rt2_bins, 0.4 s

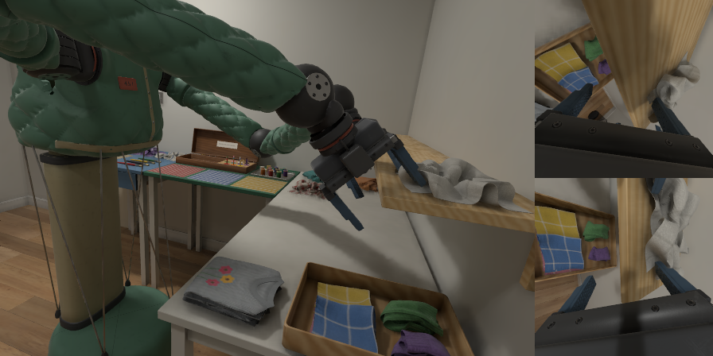R 983 -383 1080, 67 24 -71, 68 20 71, 104. L 977 -234 1078, 56 -43 -71, 58 -40 71, 104. Base. Camera 931 -849 1213, -29 92 -25, 94 32 8

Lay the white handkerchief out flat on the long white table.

0 133 131 124 128 128 128 13 131 125 124 128 128 128 13 128 128 128
